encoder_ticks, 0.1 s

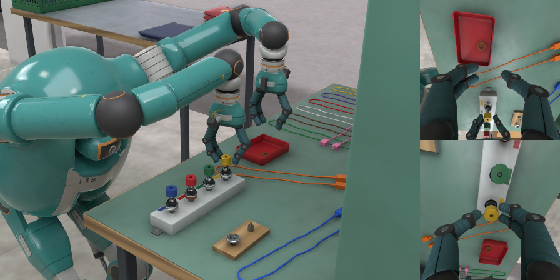R joints 133 17 -70 76 99 -97 -104, 435 160 97, 0 1 -100, -97 -24 0, 30, tips 0 -24 146, 12 23 147, -12 23 147. L joints 152 104 -106 118 -70 93 43, 427 349 127, 0 0 -100, 100 2 0, 40, tips 0 29 145, 12 -28 146, -12 -28 146. Torso joints 324. Base. Camera 1192 -771 704, -60 68 -42, 75 66 0
3565,2239,1249,2914,3173,949,859,30,0,-24,146,12,23,147,-12,23,147,3782,3235,840,3387,1254,3111,2536,40,0,29,145,12,-28,146,-12,-28,146,324,0,0,2048

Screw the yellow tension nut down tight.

3555,2230,1263,2908,3157,933,558,20,0,-19,146,12,18,147,-12,18,147,3781,3234,839,3388,1254,3110,2536,40,0,29,145,12,-27,146,-12,-27,146,325,0,0,2048
